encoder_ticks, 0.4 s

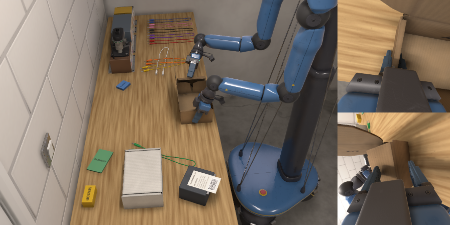R joints 18 -2 94 57 -85 -8, 487 -152 948, 36 76 -54, -1 -57 -82, 75. L joints -19 -2 99 -9 -75 18, 490 109 890, 39 2 -92, -2 -100 -4, 14. Torso joints 795. Base. Camera 650 1352 2056, -2 -75 -67, -100 7 -5
2252,2026,3115,2696,1086,1958,75,1831,2021,3173,1946,1193,2252,14,795,0,0,2048

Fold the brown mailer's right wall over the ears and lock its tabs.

2105,1984,3213,2504,1193,2066,72,1824,2024,3167,1932,1191,2257,11,795,0,0,2048
